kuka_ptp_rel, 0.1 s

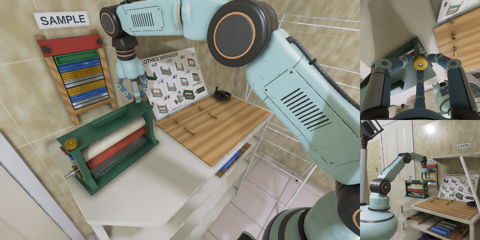R joints -12 40 49 -8 81 154, 621 101 207, 3 -10 -99, -78 -62 4, 37, tips 0 -27 147, 23 13 147, -22 13 147. Torso joints 266. Base. Camera 102 371 524, 57 -56 -60, -68 -73 3

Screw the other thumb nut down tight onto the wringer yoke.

PTP_REL {A1 -0.03, A2 0.05, A3 -0.03, A4 -0.05, A5 -0.06, A6 -11.33}
GRIP(39.3)
